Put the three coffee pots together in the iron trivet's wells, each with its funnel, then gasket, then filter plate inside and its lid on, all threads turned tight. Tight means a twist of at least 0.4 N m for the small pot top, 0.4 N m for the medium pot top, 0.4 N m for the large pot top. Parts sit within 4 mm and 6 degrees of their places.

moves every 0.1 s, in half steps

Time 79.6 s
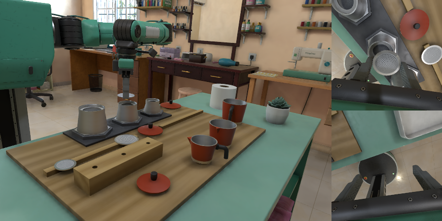C518 R371521376500600500426500432110e295484327 L470555455500600499514499401059e495500545

L502516522
hold
hold
L497498501
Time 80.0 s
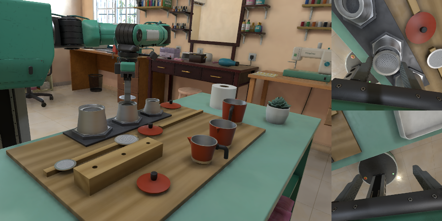C518 R372521375500600500426500432110e295484327 L470557458500600500514500401059e494501548

hold
L499498502
L499500502
L500510500
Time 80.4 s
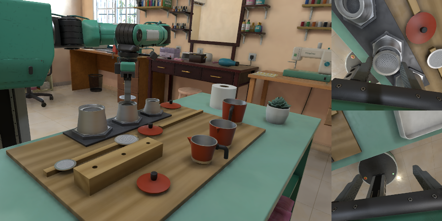C518 R371521376500600500426500432110e295484327 L470557458500600500514500401059e494501548

L501520498
L498518499
L497512501
L497506501
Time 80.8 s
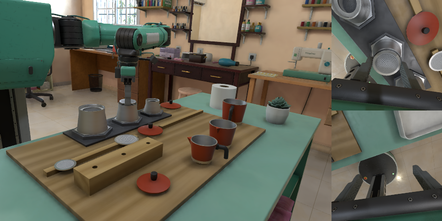C518 R372521376500600500426500432110e295484327 L471561458500600500514500401059e494502548

L499502502500500500510
L500500500500500500506
hold
L497498501
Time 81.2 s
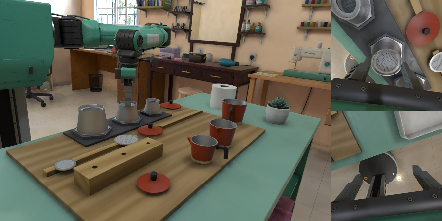C518 R371521376500600500426500432110e295484327 L471561458500600500514500401065e494502548

hold
hold
hold
L497490501
L498482499e501486494
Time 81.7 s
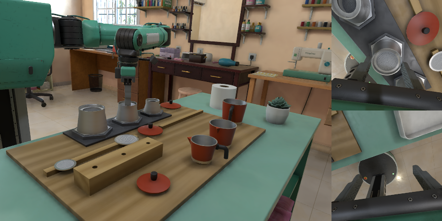C518 R372521376500600500426500432110e295484327 L470560458500600500514500401065e494502548

L501478487e507484483
L504478468
L508490442
L510500421500500500520
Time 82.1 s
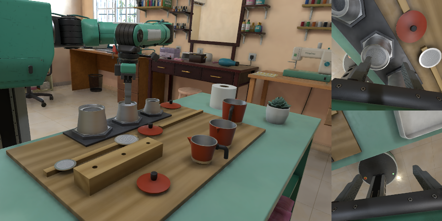C518 R371521376500600500426500432110e295483327 L472557448500600500514500401065e497499540

L511508407
L510512405
L512518406e516496403
L513524408
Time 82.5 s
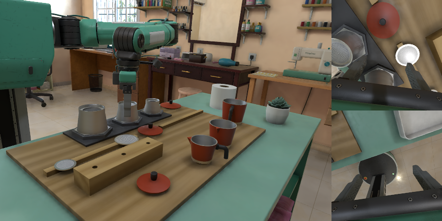C518 R371521376500600500426500432110e295484327 L475561428500600501514501401085e501498519

L511534416
L507544431
L506546457
L504540481
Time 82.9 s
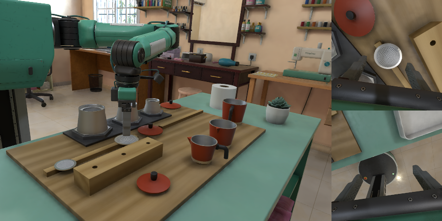C518 R371521375500600500426500432110e295484327 L476570415500600501514501401085e502501504

L500524496
hold
L499498502
hold
hold
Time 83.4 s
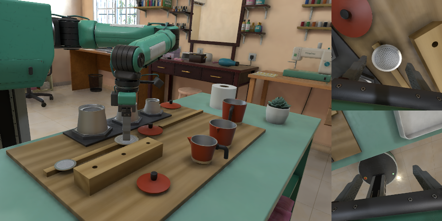C518 R371521376500600500426500432110e295484327 L476572415500600500514500401085e502503504

L499512502
L499526502
L498528503
L499520502
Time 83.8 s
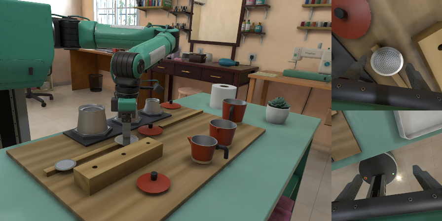C518 R371521375500600500426500432110e295484327 L476577415500600500514500401085e502505503

L499510502
hold
hold
L499498502500500500483
hold
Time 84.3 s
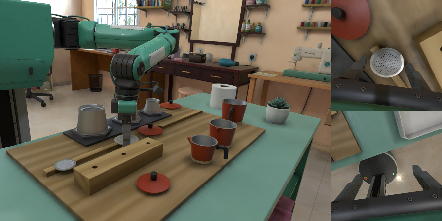C518 R371521376500600500426500432110e295484327 L477578415500600500514500401079e502506503

hold
hold
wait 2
L497488501
L497478501
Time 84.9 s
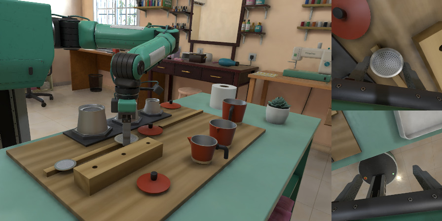C518 R371521376500600500426500432110e295484327 L476577415500600500514500401071e502506503

L497464501
L496452502
L490432506e499466502
L481418510
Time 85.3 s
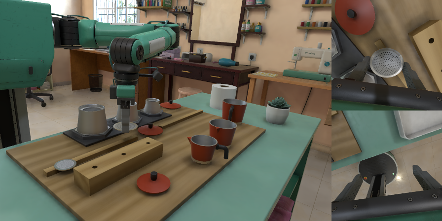C518 R371521376500600500426500432110e295484327 L475565415500600500514500401071e502501504

L465414517
L448424523
L430446529
L418468536
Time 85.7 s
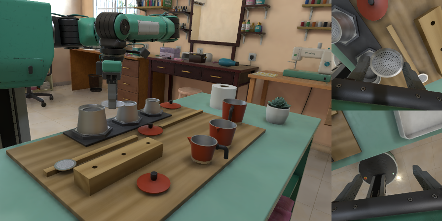C518 R371521376500600500426500432110e295483327 L463551421500600500514500401071e502494506

L413486540e498486495
L417498538
L438510529
L462518518
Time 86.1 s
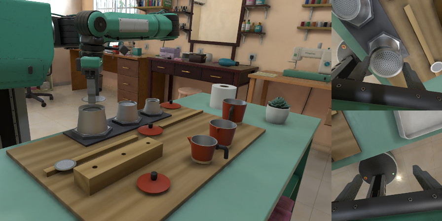C518 R371521376500600500426500432110e295483327 L448552428500600500514500401071e501493504

L482514508
hold
hold
hold
L500512504
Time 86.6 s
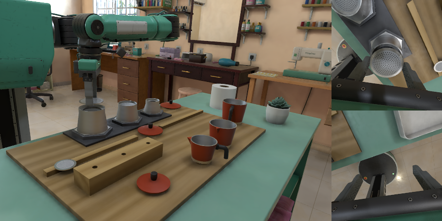C518 R371521376500600500426500432110e295483327 L447553428500600500514500401071e502493503

L500522504
L501520503
L499512502
L499506502
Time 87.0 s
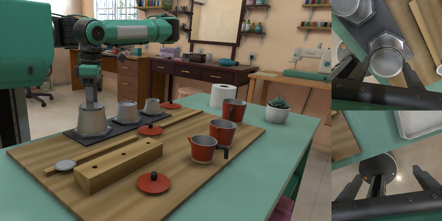C518 R371521375500600500426500432110e295483327 L447557428500600500514500401071e502496504

L499504502500500500506
hold
hold
hold
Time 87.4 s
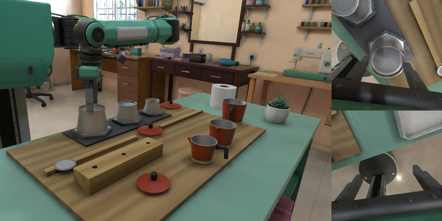C518 R371521376500600500426500432110e295483327 L447558428500600500514500401077e502496504

L499490502
L498482499
L498478487500498500500
L497478469500494500500
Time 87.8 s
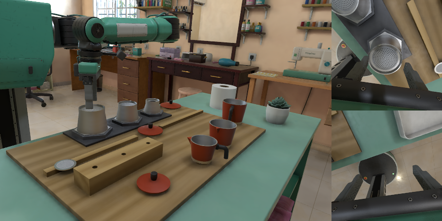C518 R371521376500600500426500432110e295483327 L447555426500600500515500401077e502495503

L500486440e492486440
L499496417500494500485
L497506404498494499500
L497510404498494499500
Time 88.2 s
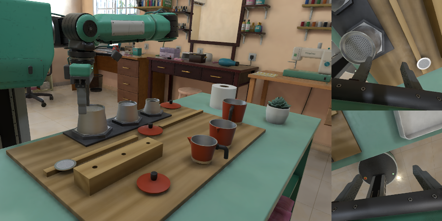C518 R371521375500600500426500432110e295483327 L447555408500600500520500402062e500493488

L497512404
L498514402498496499500
L500522403498494499500
L499532408498494499500
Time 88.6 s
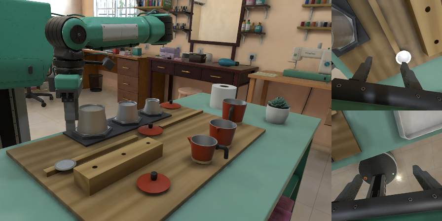C518 R371521375500600500426500432110e295483327 L447559387500600500523500403062e494496470

L499546421498494499500e471526433
L499556437498494499500e473526443
L501554462
L500546484498496499500
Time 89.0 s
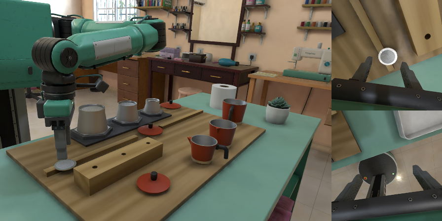C518 R371521375500600500426500432110e295484327 L446570375500600500527500404062e489501458

L501524498
hold
L501500503
hold
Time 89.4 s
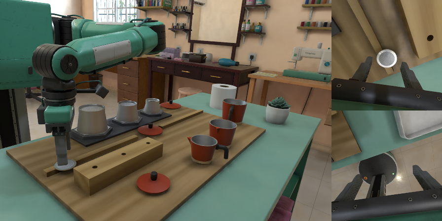C518 R371521375500600500426500432110e295484327 L446572375500600500528500404062e489503457

hold
hold
L500512504
L500526504
L501528503
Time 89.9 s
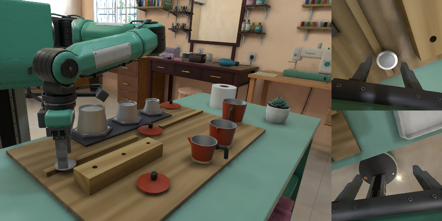C518 R371521375500600500426500432110e295484327 L446575376500600500528500404062e489504457

L499518502
L499510502
hold
hold
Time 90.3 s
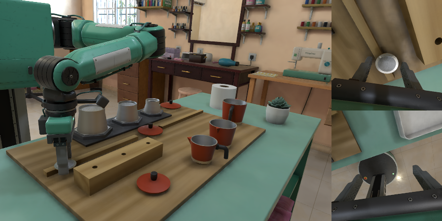C518 R371521375500600500426500432110e295484327 L446578375500600500528500404062e488506457

L499498502500500500483
hold
hold
hold
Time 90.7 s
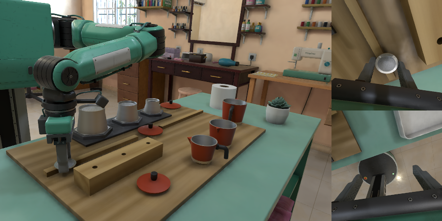C518 R371521376500600500426500432110e295484327 L446578376500600501528500404048e488506457

hold
hold
L503488499
L503476499
L505458503
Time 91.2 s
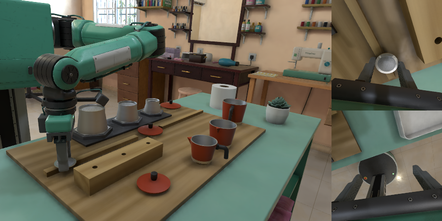C518 R371521375500600500426500432110e295484327 L446576375500600500528500404048e488505457

L504446514
L513432535
L522426558
L532434578
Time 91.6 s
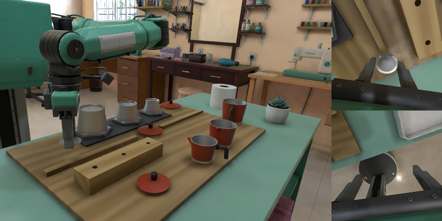C518 R371521375500600500426500432110e295484327 L449563382501600500528500404048e492498464

L536452591
L540466601
L540476603e529488604
L542484604e525492611
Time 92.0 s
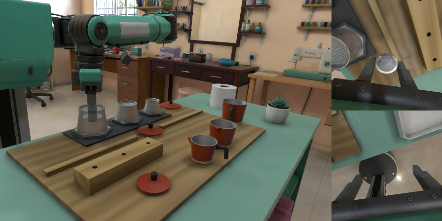C518 R371521375500600500426500432110e295484327 L457555402501600499528499404048e499494485

L542490604e517496611
L542494604502500501500
L542498604
L542500604
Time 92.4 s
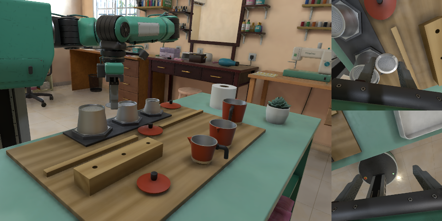C518 R371521376500600500426500432110e295484327 L467554424500600500528500404048e502495510

L540502603
L539502605
L539504605
L540504603e465514614
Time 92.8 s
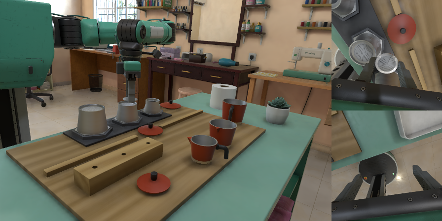C518 R371521376500600500426500432110e295484327 L476555446500600500528500404048e498498537

L540502603e457514612
L540502603e449516609
L540504603
L540504601
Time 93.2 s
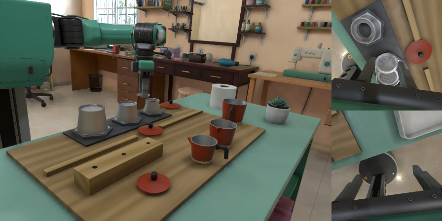C518 R371521376500600500426500432110e295484327 L485556468500600500528500404048e487502561

L537508592
L527516570
L516522546
L507516520
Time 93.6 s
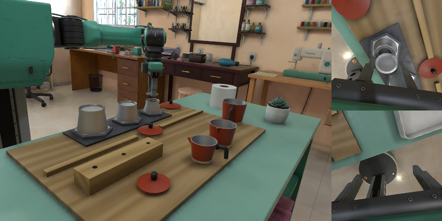C518 R371521376500600500426500432110e295484327 L491559483500600500528500404048e476505575

L502504505
hold
hold
hold
hold
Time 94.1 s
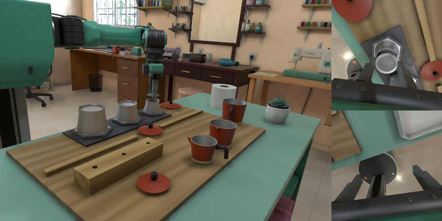C518 R372521376500600500426500432110e295484327 L492560484500600500528500404048e476506576

hold
L497498498
hold
hold
hold
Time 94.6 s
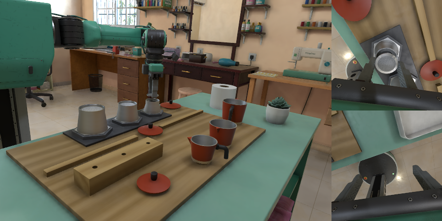C518 R372521376500600500426500432110e295484327 L492560484500600500528500404048e476505576

L499508502
L498518503
L498520503
L499512502
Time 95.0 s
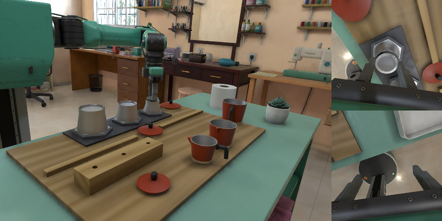C518 R372521376500600500426500432110e295484327 L492563484500600500528500404048e476506576

L497506501
L497502501500500500506
L497500501
hold
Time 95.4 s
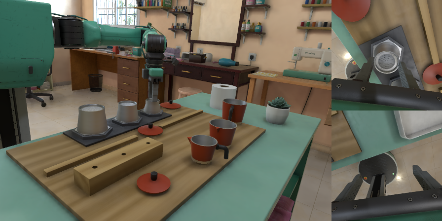C518 R372521376500600500426500432110e295484327 L492564484500600500528500404054e476506576

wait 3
L497490501
L500482500
L512474500500496500500
L529470498500492500500
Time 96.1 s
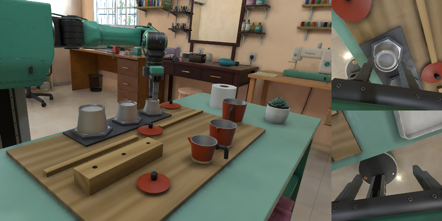C518 R371521376500600500426500432110e295484327 L493561484500600500529500404054e476505576

L558472496500490500500
L582480494500490500540
L594484492500490500540
L598488493500490500540
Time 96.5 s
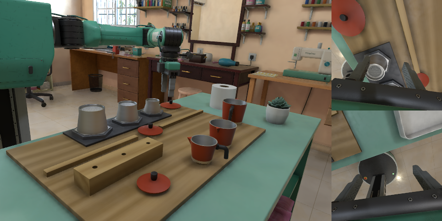C518 R372521376500600500426500432110e295484327 L509557482499600500536500407081e480504571

L599488492499490497529
L599488492499490497500
L601486493501490498500e531486453
L601488493501490498500e532484447
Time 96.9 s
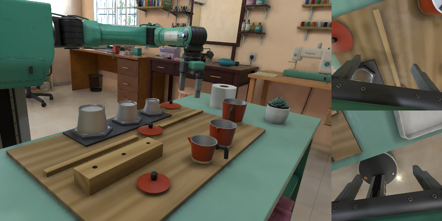C518 R372521376500600500426500432110e295483327 L531555481499600500543500410110e486503563

L599488492499490497500e532484444
L599488492499490497500
L601484493501490498500
L601488493501490498500
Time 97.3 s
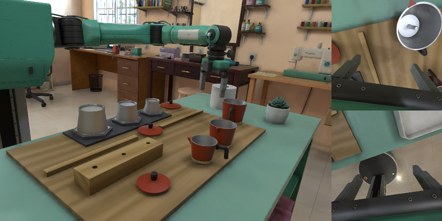C518 R372521376500600500426500432110e295484327 L552552479499600500549500413110e493500551

L596492492501490498500
L589496493499490497500
L566506494499490497500
L540514498501490498500
